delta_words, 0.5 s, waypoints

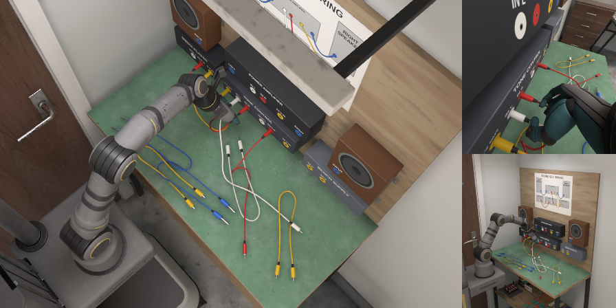R -4 1461 753, 14 82 56, 56 40 -73, 12, tips 14 24 90, 14 60 91, 5 36 62. Base. Camera 1593, 0 92 39, 100 0 0

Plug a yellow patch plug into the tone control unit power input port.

R right 64 down 13 near 185 tipnear 27 ccw 21 tipright 5 close 2t500500500i500496500m500500500 B500500500
